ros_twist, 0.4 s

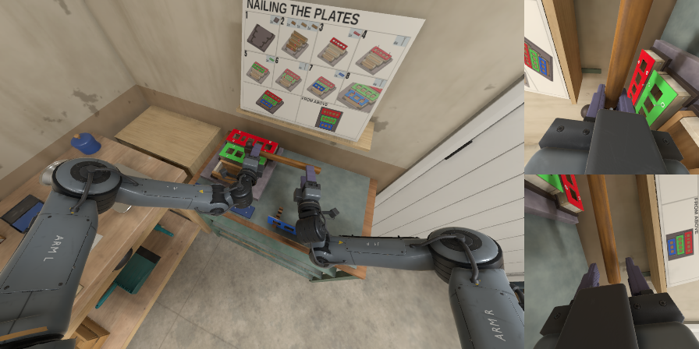R 590 -103 182, 99 2 -13, 13 -9 99, 50. L 666 91 191, 99 -8 -14, -13 10 -99, 25. Base. Head 8 58. Camera 228 10 728, 53 7 -85, 14 -99 0

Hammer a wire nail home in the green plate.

right_twist: {linear: {x: 0.061, y: 0.008, z: -0.012}, angular: {x: 0.04, y: -0.02, z: -0.10}}
right_gripper: {position: 0.050}
left_twist: {linear: {x: 0.000, y: 0.000, z: 0.000}, angular: {x: 0.00, y: 0.00, z: 0.00}}
left_gripper: {position: 0.000}
cmd_vel: {linear: {x: -0.001, y: 0.000}, angular: {z: 0.001}}
head: {pan: 0.00, tilt: 0.00}
